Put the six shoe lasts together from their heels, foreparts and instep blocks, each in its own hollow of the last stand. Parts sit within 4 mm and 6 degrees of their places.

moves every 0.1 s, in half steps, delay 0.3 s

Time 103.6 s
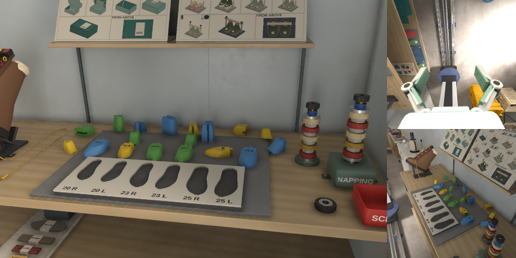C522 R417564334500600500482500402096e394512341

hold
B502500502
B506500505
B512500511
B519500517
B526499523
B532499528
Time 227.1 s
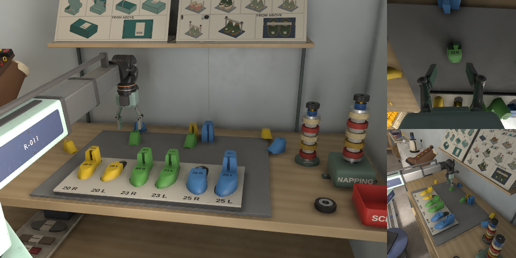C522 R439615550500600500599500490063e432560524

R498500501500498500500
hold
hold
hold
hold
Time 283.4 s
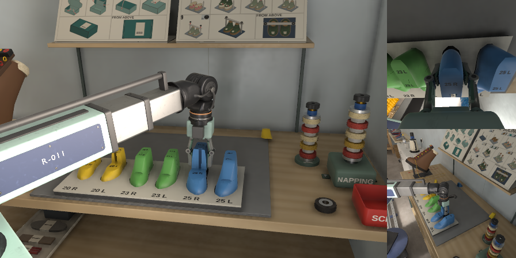C522 R503618481499600501598501480043e487563463

R500508500
R500516500500498500500
R500522500
R500524500
R500522500
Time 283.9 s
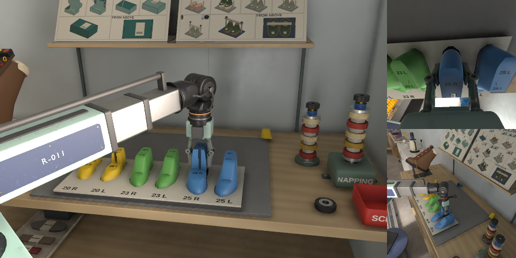C522 R503618481499600501598501480043e486563463

R500518500
hold
R500504500
hold
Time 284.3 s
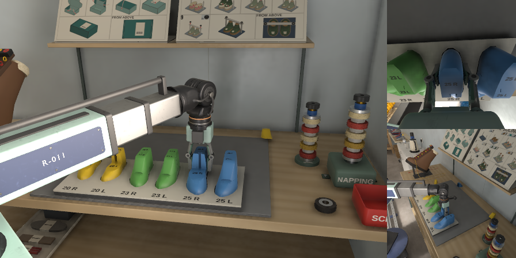C522 R503622481499600501598501481043e486567463

hold
R500502500500500500518
hold
hold
hold
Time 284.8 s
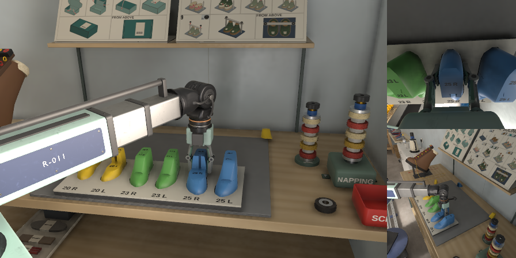C522 R503623481500600501598501481043e486568463

hold
hold
R500472500
R498444501
R500416503
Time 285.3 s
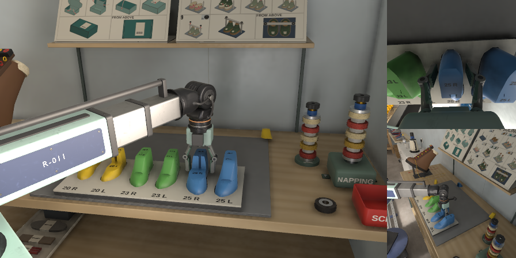C522 R503624481500600501598501481062e486568463

R498408511
R495412536
R485428567500500500505
R469452601
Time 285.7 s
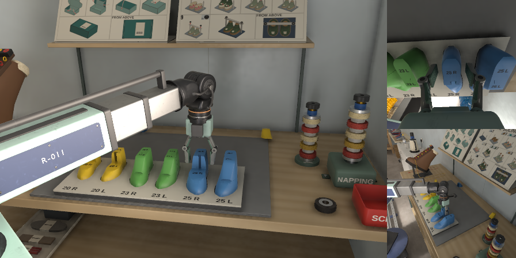C522 R503615481500600501598501481062e486562463

R450474626
R434496641
R425512645
R416526644
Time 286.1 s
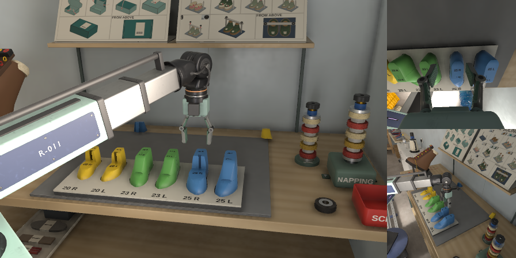C522 R500604492500600501598500481066e484551471

R415534643
R411538641
R410538639502500499500
R407536639
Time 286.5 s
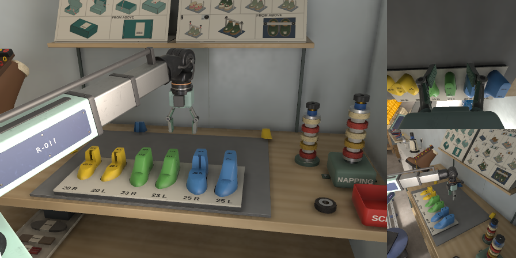C522 R487605515500600500598500481066e476552492

R406534637
R406526637
R406520637
R405514635501502502500
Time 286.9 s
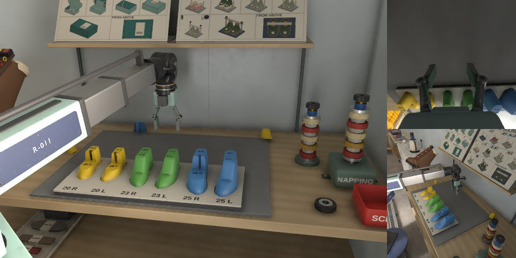C522 R472611538501600500598499481066e463557512

R403510634
R407506629
R412504619
R431502595
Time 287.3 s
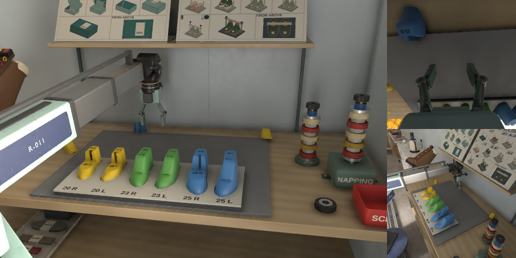C522 R457615560501600501598500481066e450560533

R451502568
R472502536
hold
hold
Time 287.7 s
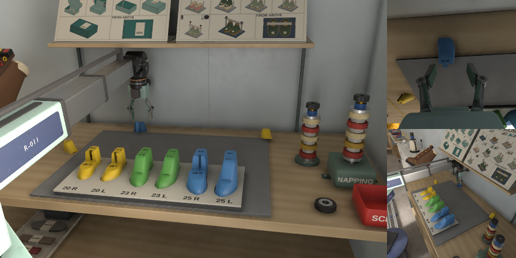C522 R443615578500600501598500480066e438560552

R498500501
hold
hold
hold
R503518500
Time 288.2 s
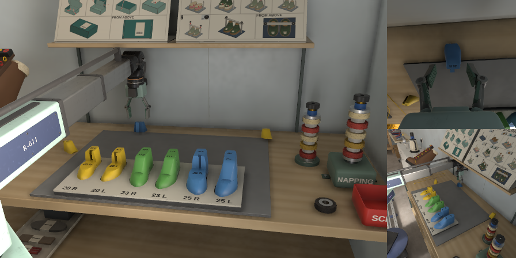C522 R441616581500600501598500480066e435561556

R504538499502500499500
R506554498
R503558498
R502548499
R502536499500500500467
R500524500
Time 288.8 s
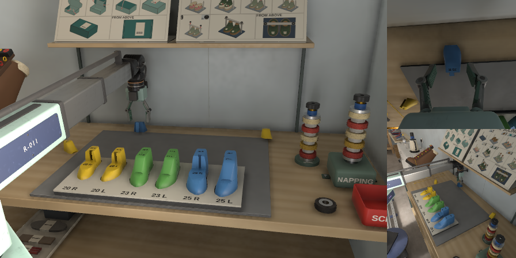C522 R441620581500600502598500480066e436565556

hold
hold
hold
hold
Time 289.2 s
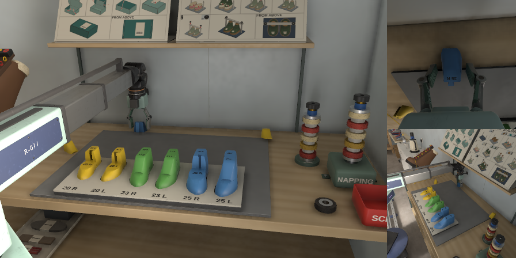C522 R442627581500600502598500480056e436571555

hold
R501496502
R502488499500502500500
R507478490500510500500
R513470475499520498500
R528468448497542500500
R539468423496562498500
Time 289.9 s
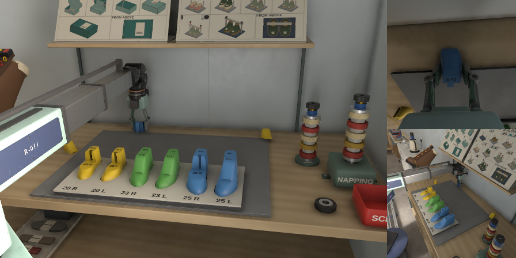C522 R442627581501600502598500480044e436571556

R552466400496580498500
R558466388495590496500
R562466383495596496500
R564468379494598495500
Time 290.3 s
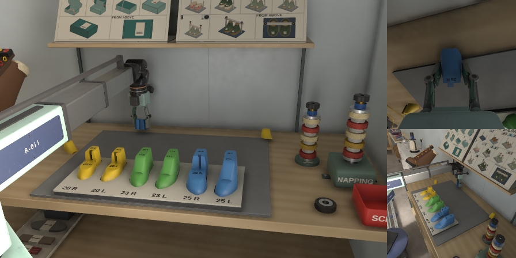C522 R445622574501600501592499462044e439566550

R562470380495598494500
R562470380495598494500
R562470380497598492500
R564470379496598491500
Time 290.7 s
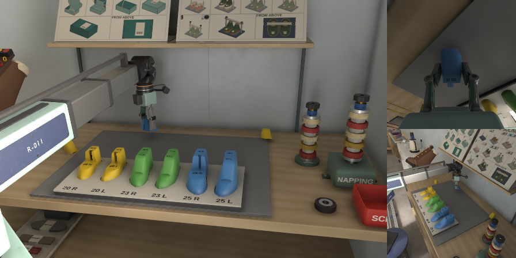C522 R455617556502600497561496421044e446562534

R564472379497598490500
R562472380496598488500
R562472380496598488500
R563474382496598488500
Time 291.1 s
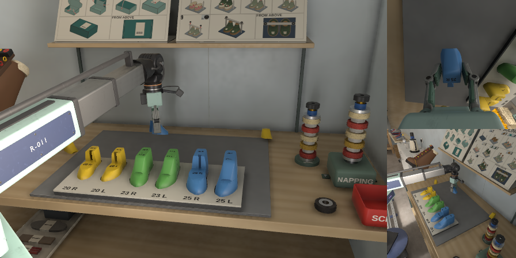C522 R466612537504600494511493401044e454558517

R562476380498598487500
R562478380499598486500
R564480379498598484500
R564482379499598483500
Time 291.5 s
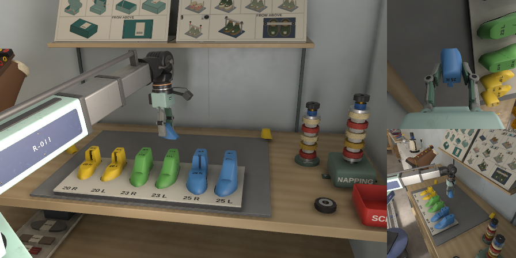C522 R476607517505599490457493410044e462554501

R562486380499596483500
R560490381498596481500
R560494387498592481500
R556500395499586483500
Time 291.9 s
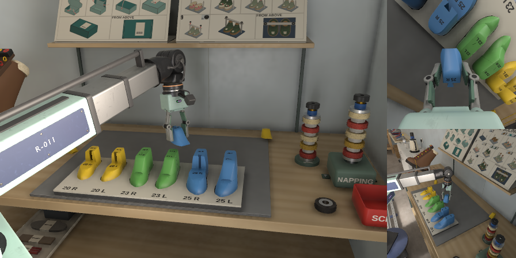C522 R487604498506599486416498446044e470552485

R544508416499568486500
R531514439499548488500
R517514467500528493500
hold
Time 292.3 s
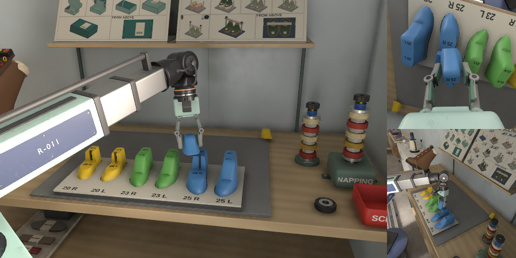C522 R497603479508598482400507495044e477552470

hold
hold
hold
hold
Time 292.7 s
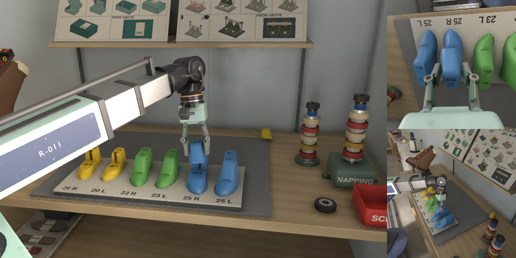C522 R501605472509598481402512517044e479553464

hold
R500502500
R502506499
R502510499
R500512500
R497508502
R495506506
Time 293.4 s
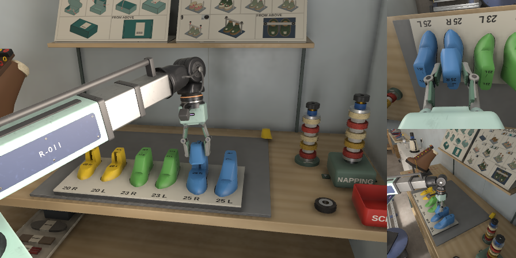C522 R501606471509598481402512517044e480554464

R495504506499498506500
R499506506501498512500
R503506500503500518500
R506506498503500520500
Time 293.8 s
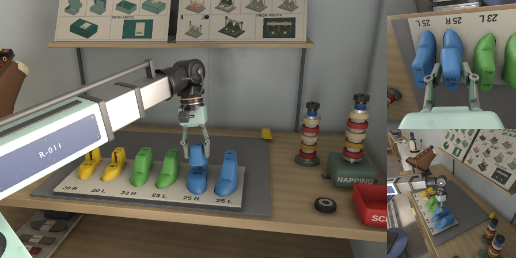C522 R500607472509598481402512517044e479555464

R506504498502500516500
hold
R502500499501500504500
hold
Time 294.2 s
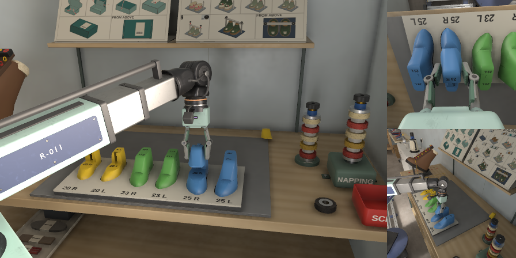C522 R501608472500598482401503517044e483556465

hold
hold
R500508500
R500518500
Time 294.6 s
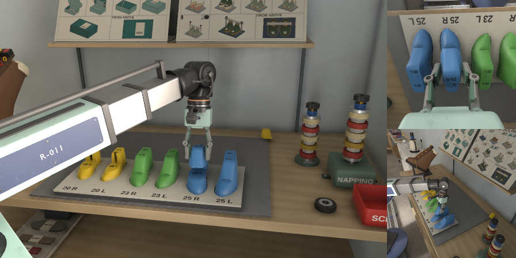C522 R501608472497598482401500517044e486556464

R500528500
R500532500
R500532500
R500530500
R500524500
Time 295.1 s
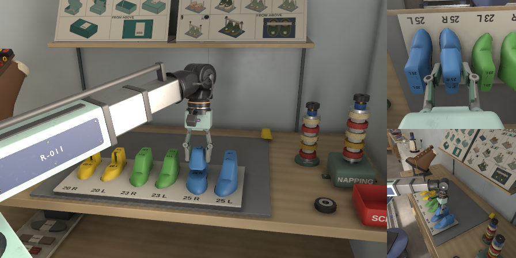C522 R501611472497598482401500517044e486558464

R500518500500500500518
R500512500
hold
hold
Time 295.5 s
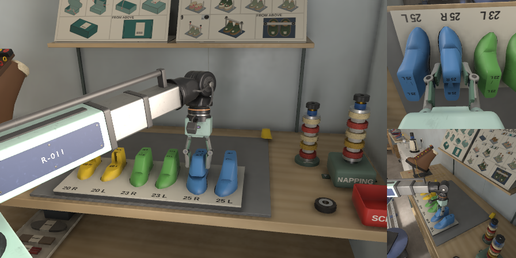C522 R501615472497598482401500517044e486562464

hold
hold
hold
hold
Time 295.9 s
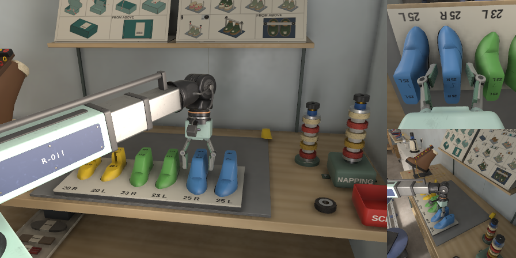C522 R501617472497598482401500517063e486563464

R500486500
R500472500
R500456500
R497448500
R491446504501490502500
R478450511502478503500
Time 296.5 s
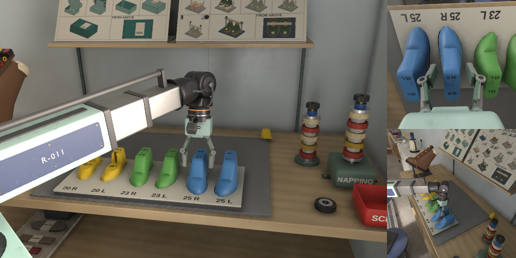C522 R501614472497598482401500517063e486562464

R457460526503456508500
R433468538506434511496
R415478550505416514500
R404486555508406514500
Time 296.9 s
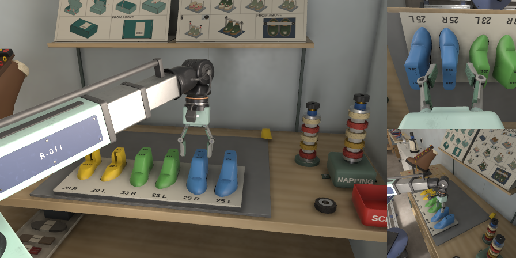C522 R499606473497598483401499510063e485555465

R399494559507400515500
R398498560508398517500
R398504560507396515500
R398506560508396514500
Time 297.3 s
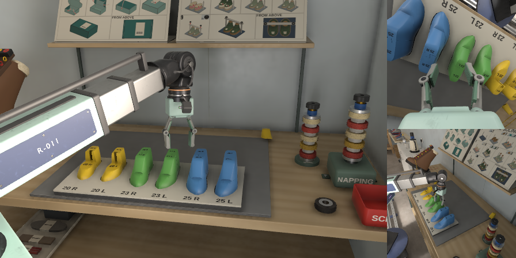C522 R486602481498599484407492465059e474551469

R396510559508396514500
R396512559508396514500
R399514559507396512500
R399516559507396512500
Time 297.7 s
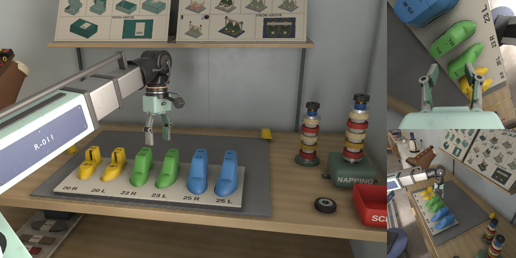C522 R469603490498599487442488419059e459551476

R398516560507396512500
R398516560507396512500
R396518559507396510500
R396520559507396510500
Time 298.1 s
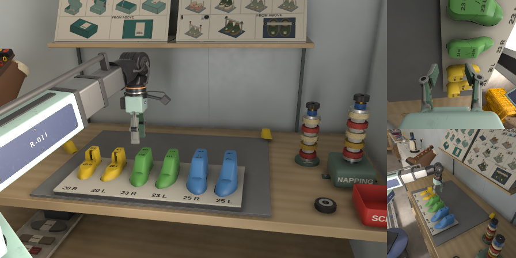C522 R452605500499599489497489401059e445553482

R396520559506396508500
R398520560506396508500
R398522560506396508500
R398522560508394507500
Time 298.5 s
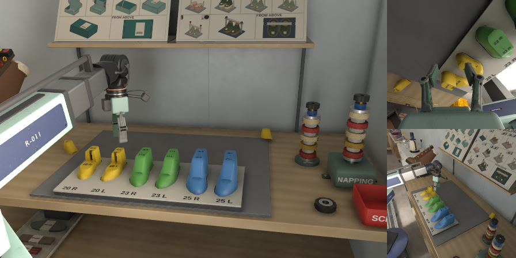C522 R436608509499600492553494416059e431555489

R398524560508394507500
R398524560506394505500
R396522559505396504500
R398522560505396504500
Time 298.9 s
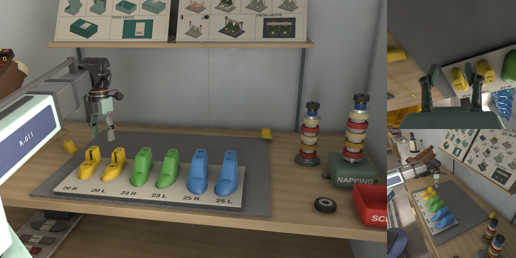C522 R419612519499600494591498459059e417558497

R396520559505396504500
R399520559505396504500
R402520557504400502500
R409518552504408502500
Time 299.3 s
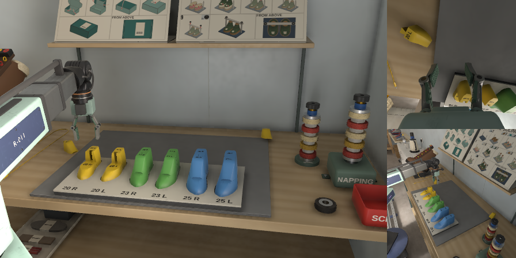C522 R402615528500600497599501517059e403561504

R427514543504426502500
R447510530504446502500
R472506516503470500500
hold
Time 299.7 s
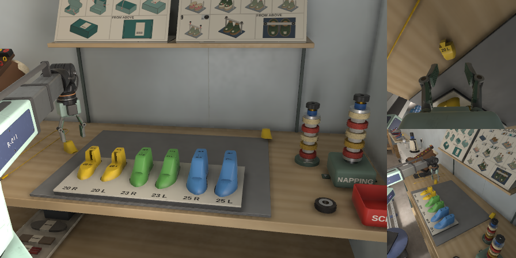C522 R386619537500600499575501566059e389563512

hold
hold
hold
hold
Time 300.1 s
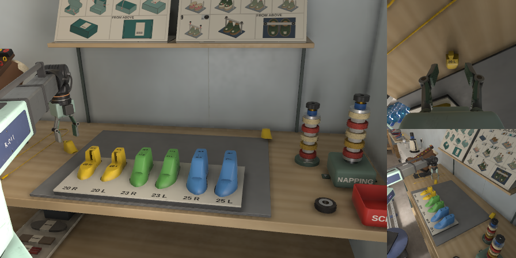C522 R381619540500600500562500578059e383564515

hold
R501518502
R503536500
R503550500
R503550500
R501542502
R501532502
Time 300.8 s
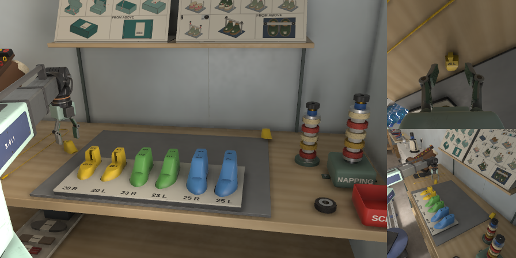C522 R382623540500600500562500578059e383566515

R500518500
hold
hold
R500500500500500500467
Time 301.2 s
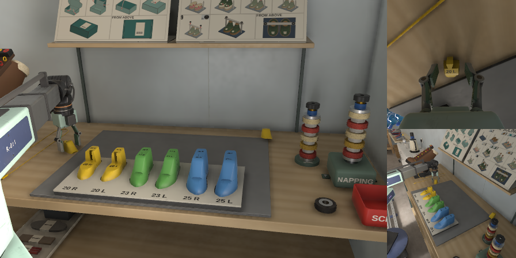C522 R382629540500600500562500578059e384573515

R500502500
hold
hold
hold
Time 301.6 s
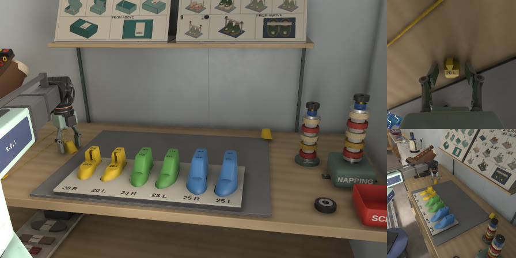C522 R382630540500600500562500578058e384573515

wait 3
R500488500
R502474499
R510458490499504498500
R523448477499512498500
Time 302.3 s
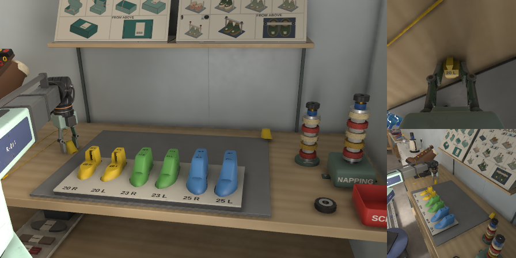C522 R382630540500600500562500578037e384573515

R545440453498526497500
R566434432499538496500
R586432412501550494500
R598436400501556494500
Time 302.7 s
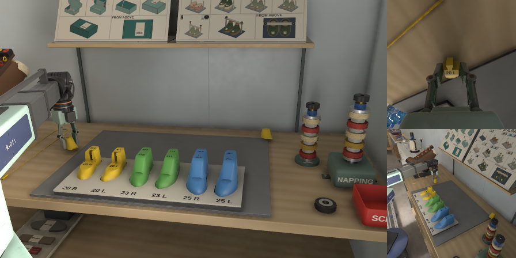C522 R383625539500600500564500577037e385569514

R604442396500560493500
R606450394500560493500
R604462393501560492500
R604474393501560492500
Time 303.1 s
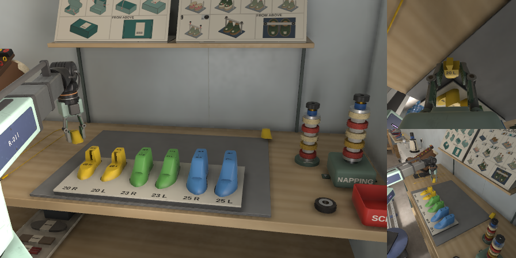C522 R396614527503600500581498559037e394560502

R604486393503562490500
R604496396503560490500
R601504398504558492500
R593508404502554493500
